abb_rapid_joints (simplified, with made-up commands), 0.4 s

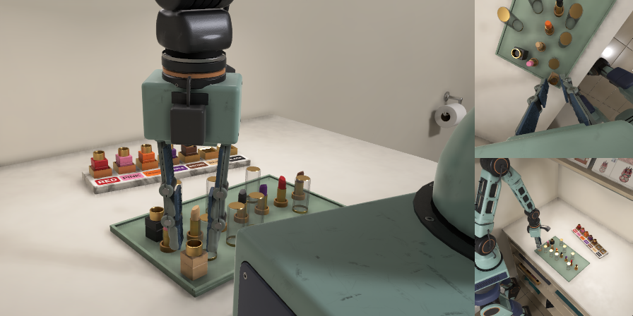R joints -29 25 -12 138 6 14 41, 352 87 67, 7 -4 -100, -49 -87 0, 30. Torso joints 404. Camera -92 263 328, 84 -43 -34, -44 -90 4
MoveAbsJ [-28.7,25.4,-11.7,138.1,6.4,13.8,41.4], v10, fine, tool0;
g_MoveTo 29.9;
Set_torso [403.5];

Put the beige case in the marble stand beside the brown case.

MoveAbsJ [-28.1,26.5,-11.0,138.1,6.7,12.6,41.1], v20, fine, tool0;
